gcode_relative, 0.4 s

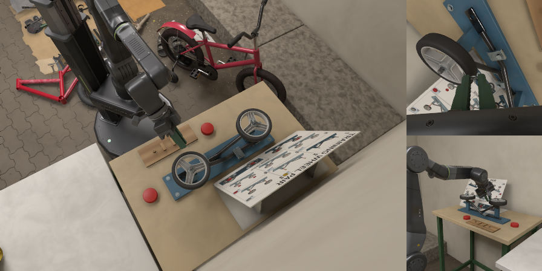R 519 -325 161, 64 -22 -74, -30 81 -50, 10. Camera 688 -628 964, -13 40 -91, 93 36 3

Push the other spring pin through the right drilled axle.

G91 G1 X11.6 Y-22.8 Z8.2 A20.4 B-1.8 C-32.8 S0.4
